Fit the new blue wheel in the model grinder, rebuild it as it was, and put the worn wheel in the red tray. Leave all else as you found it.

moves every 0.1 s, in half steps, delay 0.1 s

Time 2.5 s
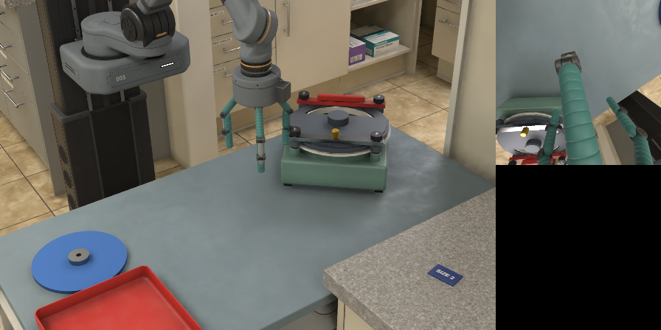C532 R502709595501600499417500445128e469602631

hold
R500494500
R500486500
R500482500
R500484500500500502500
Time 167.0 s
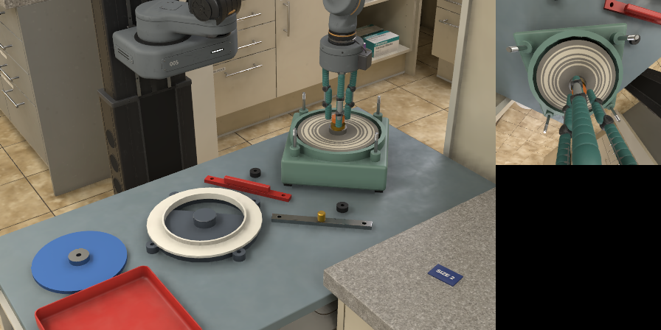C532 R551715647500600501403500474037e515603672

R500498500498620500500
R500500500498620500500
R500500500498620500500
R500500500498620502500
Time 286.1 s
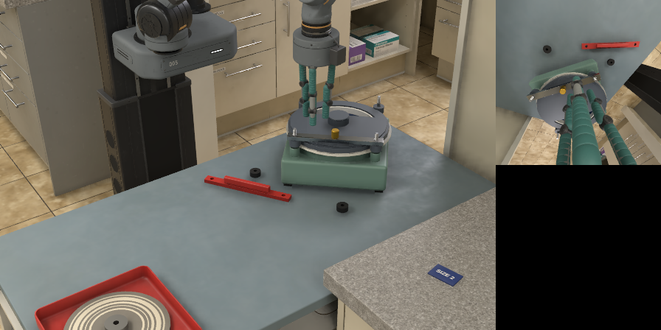C532 R529700623501600499403500474037e483601650

R394502493502508502500
R392502492502508502500
R394510491500508502500
R417540495500508502500
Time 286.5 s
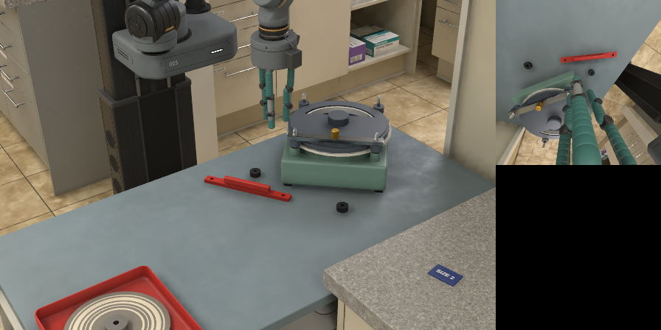C532 R509701621501600500402500479037e470597651

R442574498500508502500
R465596497502508502500
R479602498500508500500e523544463
R484596499500508500500
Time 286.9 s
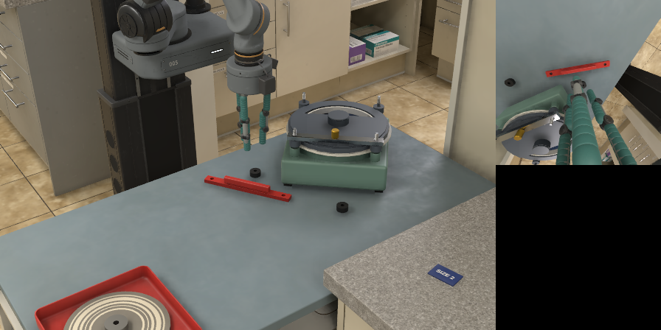C532 R498717620500600500401500485037e467599646

R488582500500508500500
R494560499500506498500
R498540498498504498500
R498518500
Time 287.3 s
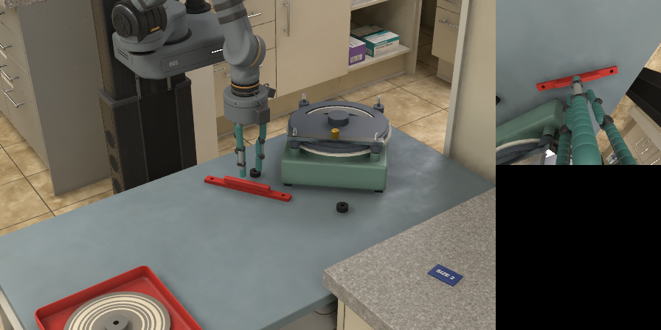C532 R495734620500600500400500491037e473609639

R500504502500500500500
hold
hold
hold
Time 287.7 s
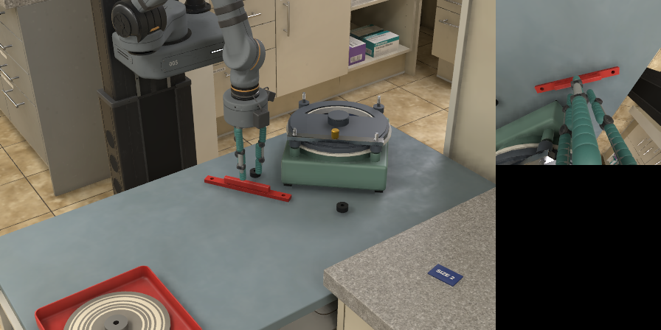C532 R496735620500600500400500491037e473610639

R500514500
R500528500
R500532500
R500528500
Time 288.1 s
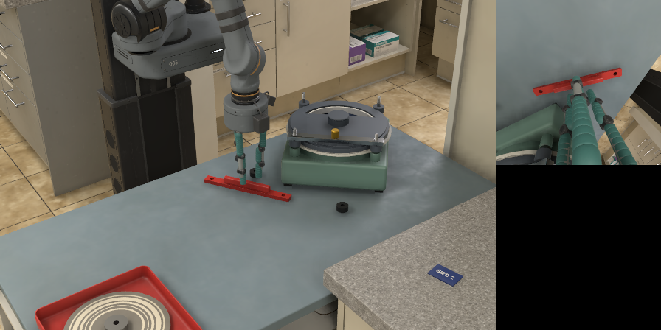C532 R495739620500600500400500491037e475613637

R500520500
R500512500
R500504500
hold
